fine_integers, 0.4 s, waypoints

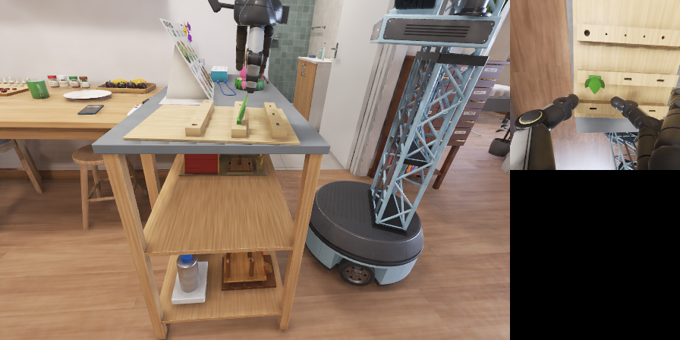R 465 633 988, 7 2 -100, 37 -93 1, 56, tips 0 -41 175, 30 125 157, 0 39 178, -30 123 158. Base. Camera 262 1193 1072, 27 -83 -48, -94 -33 5
46458,63259,98846,-30790,-5904,-1137,5598,0,-4070,17516,3034,12452,15691,0,3858,17777,-3034,12331,15831,0,0,0

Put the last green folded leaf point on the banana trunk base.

47673,63596,93823,-30800,-5885,-1067,5652,0,-4103,17519,3034,12447,15744,0,3885,17779,-3034,12439,15739,15,6,0
